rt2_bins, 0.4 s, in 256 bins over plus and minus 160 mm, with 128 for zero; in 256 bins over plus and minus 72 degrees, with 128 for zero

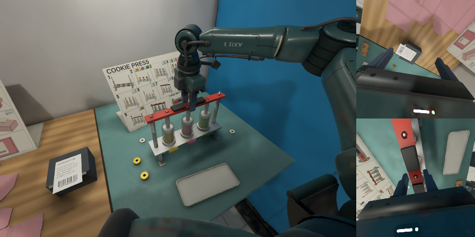R 495 -200 210, 1 -5 -100, -99 -16 0, 39. L 431 340 295, 0 0 -100, 88 48 0, 110. Base. Head -19 41. Camera 109 -27 512, 71 -24 -66, -33 -95 0

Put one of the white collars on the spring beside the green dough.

0 127 126 142 128 128 128 165 128 128 128 128 128 128 0 128 128 128 128 128
